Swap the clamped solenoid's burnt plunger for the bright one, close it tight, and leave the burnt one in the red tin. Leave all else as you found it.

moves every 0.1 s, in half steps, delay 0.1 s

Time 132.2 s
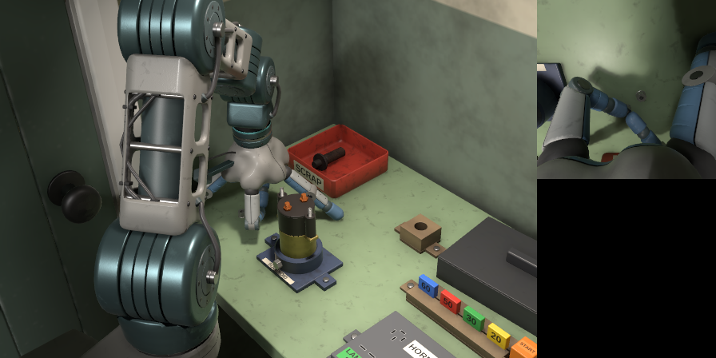C536 R486692488500600501515499599004t500489628i625500637m500512628r375500637e471581434

hold
Ri493500507r507500507
hold
R500500497
R500492497
R500480500i492500506m500496496r508500506
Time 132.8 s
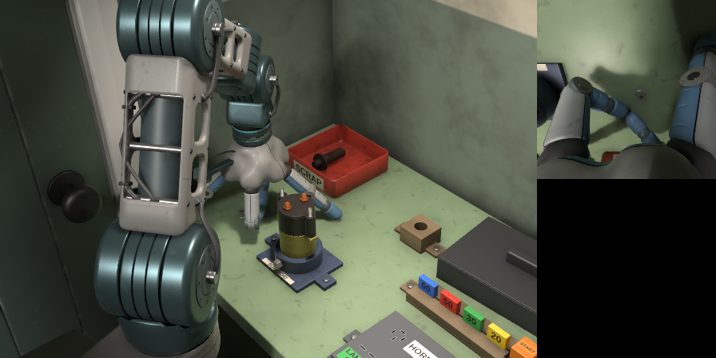C536 R486691488500600501515499599004t500489628i623500640m500512628r378500640e471581433

R500466500i492500506r508500506
R500446500i493500505r507500505
R500424500i493500505r507500505
R500406500i493500505r507500505
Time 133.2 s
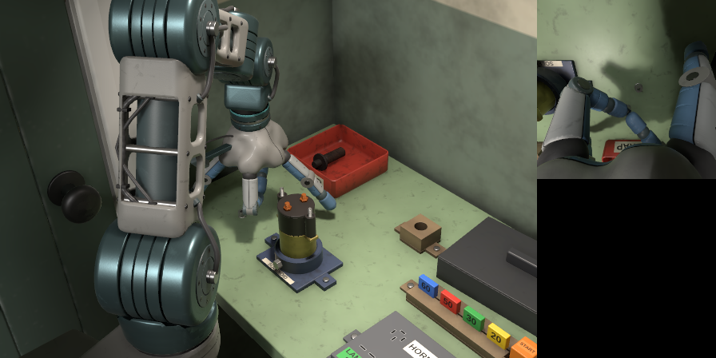C536 R486683488500600500515499599004t500489628i614500647m500512628r387500647e470579430

R500396500i493500505r507500504
R503396497499494502500i494500504
R504402493499486502500
R510422482498468499500i499500500r503500502
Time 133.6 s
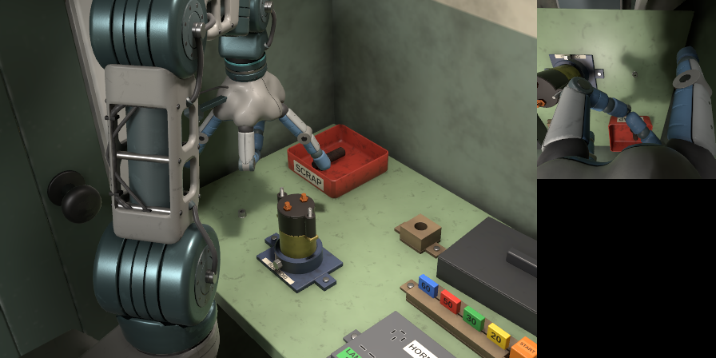C536 R486661487500600501512499599004t500489628i606500652m500512628r395500652e468575421

R516452469498444499500
R522478458499426502500i499500500
R526492457499422502500i497500501
R525498455500422500500
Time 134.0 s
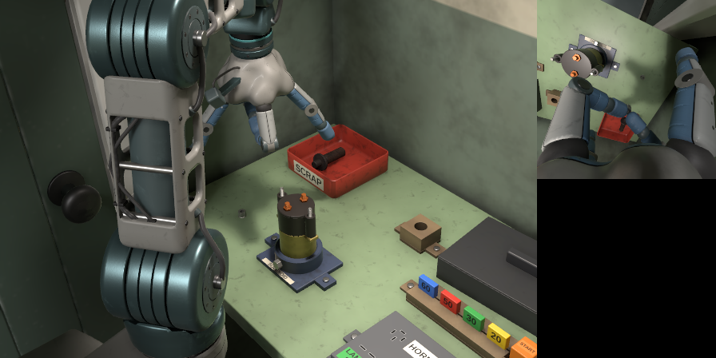C536 R490652481500600501470499595004t500489628i605500652m500512628r397500654e469574413

R522500458500420500500
R523500457498420499500
R523502457498422499500
R523500457500422500500
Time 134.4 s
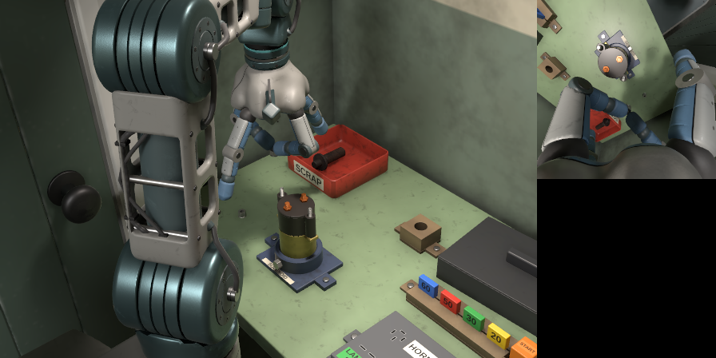C536 R495652471500600500423500563004t500489628i602500653m500512628r397500654e472573405

R523500457499422502500
R523500457500422500500
R523500457500422500500
R525500455500422500500
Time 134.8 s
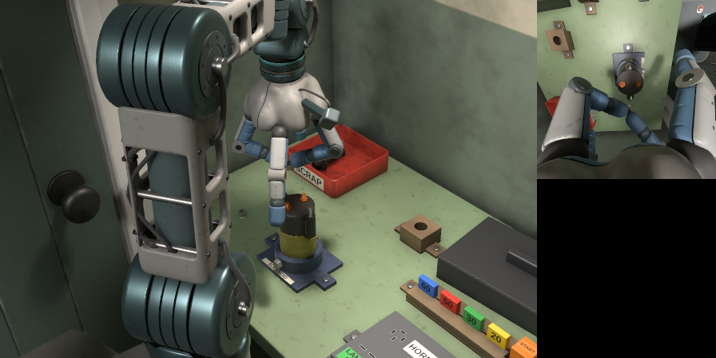C536 R500652462500600501401500512004t500489628i602500653m500512628r397500654e475573397

R525500458500422500500
R521510463500428500500
R517524467498438499500
R512532476498460499500
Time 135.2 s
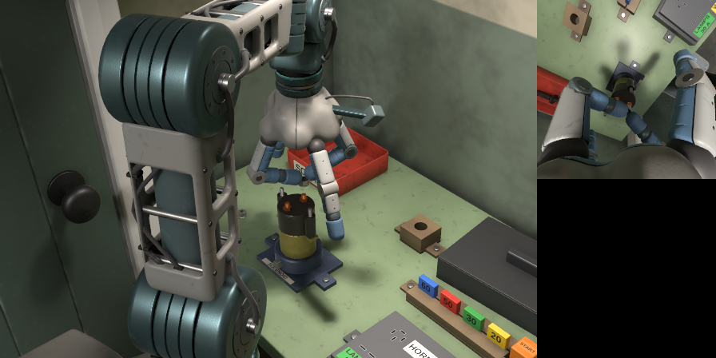C536 R505654454499600500409500459004t500489628i602500653m500512628r397500654e477572390

R506532490500482500500
R501524498
hold
R500502500500500500500
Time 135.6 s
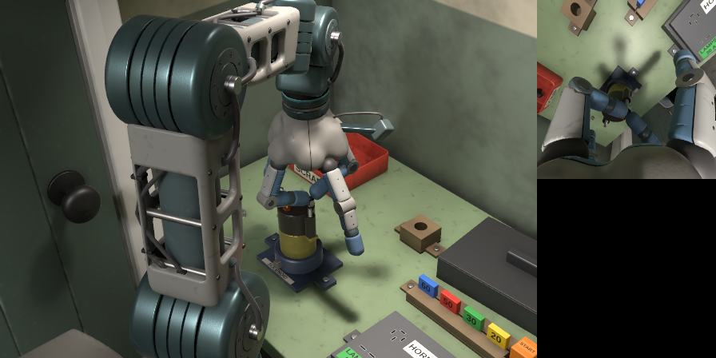C536 R506660452499600500415500447004t500489628i602500653m500512628r397500654e478573389

hold
hold
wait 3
R498504499
R500508497
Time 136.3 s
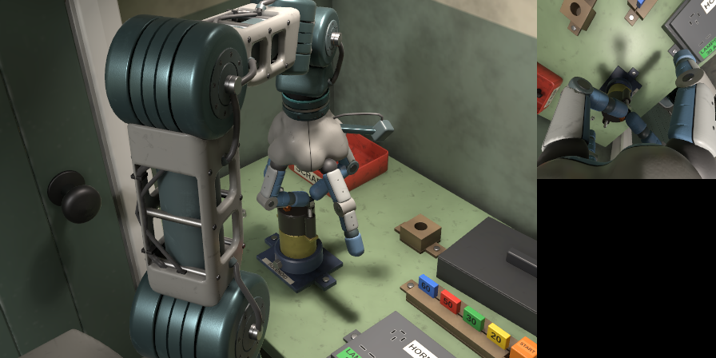C536 R506660452499600500415500447004t500489628i602500653m500512628r397500654e478573389

R501512498
R501512498
R500512500
R500510500
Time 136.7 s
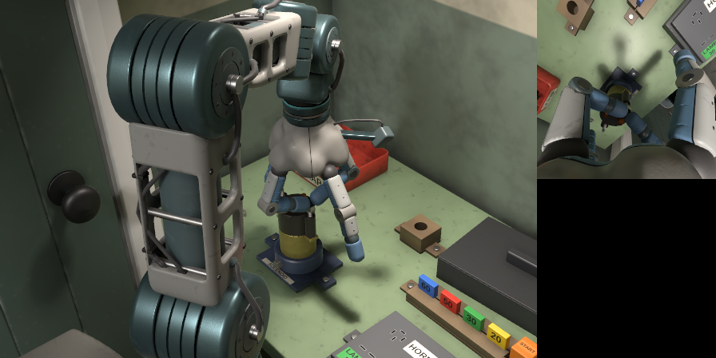C536 R506662451499600500415499447004t500489628i602500653m500512628r397500654e478573389

R500510500
R500510500
hold
R500500500
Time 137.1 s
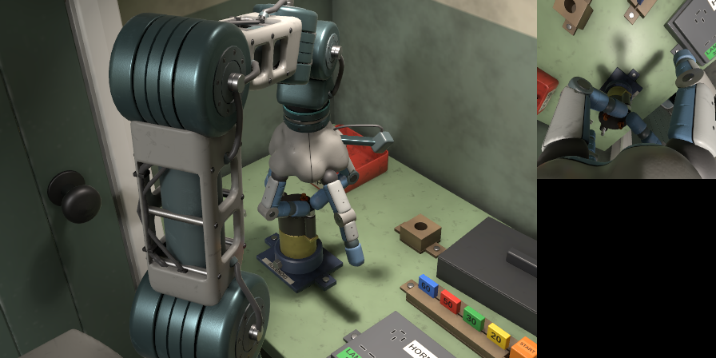C536 R506664452500600500415500447004t500489627i602500653m500512627r397500654e479573390

hold
hold
Rt500502500m500495496
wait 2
R500500500500542500500t500502499m500494495r500500499
R500500500500584500500t500503497i499500501m500493493r501500500
R500500500500604500500i497500502r502500501
